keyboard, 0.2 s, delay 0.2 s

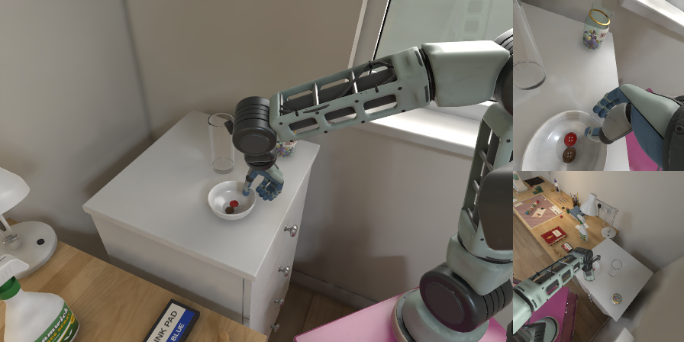R 13 544 554, -38 92 -8, 77 37 52, 27, tips 13 20 105, 17 59 105, 3 59 105, -11 59 102, -23 61 92. Camera 1465, 2 66 75, 100 -4 0

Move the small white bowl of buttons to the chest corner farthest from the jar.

> a1 f4 s1 x15 thumb 0 3 0 index 0 2 0 middle 0 -3 0 ring 0 -3 0 little 0 -3 0
